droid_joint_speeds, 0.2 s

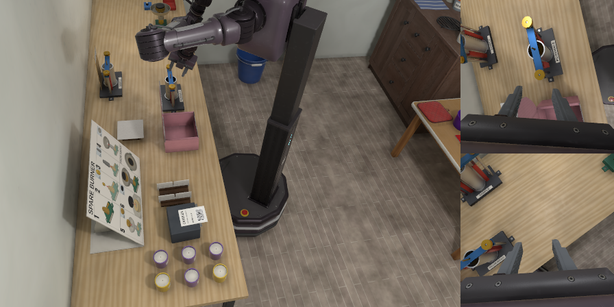R joints 72 45 -88 107 -63 -33 136, 517 -127 1059, 41 10 -91, 13 -99 -5, 50. L joints 88 56 -114 134 -59 -38 -93, 376 160 1060, 38 -8 -92, -89 -32 -33, 50. Torso joints 927. Base. Camera -377 1257 2105, 24 -59 -77, -88 -47 9

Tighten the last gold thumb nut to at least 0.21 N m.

[0.00, 0.00, 0.00, 0.01, -0.01, -0.01, 0.01, 0.55, 0.00, 0.01, 0.00, 0.01, 0.00, 0.00, 0.00, 0.55, 0.000, 0.000, 0.000, 0.00]
